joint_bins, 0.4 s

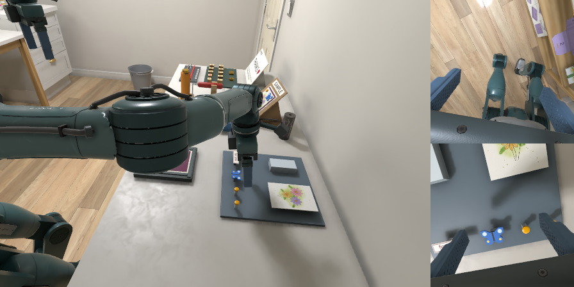R joints 105 58 -120 75 -87 73 -111, 534 -460 80, 9 -14 -99, -79 -61 2, 98. L joints 114 47 -80 123 -61 104 -100, 319 162 282, 0 0 -100, 0 -100 0, 110. Torso joints 391. Base. Camera 85 -688 524, 64 49 -60, 65 -76 7

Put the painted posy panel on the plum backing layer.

118 122 124 72 135 112 81 227 128 128 128 128 128 128 128 255 128 128 128 128
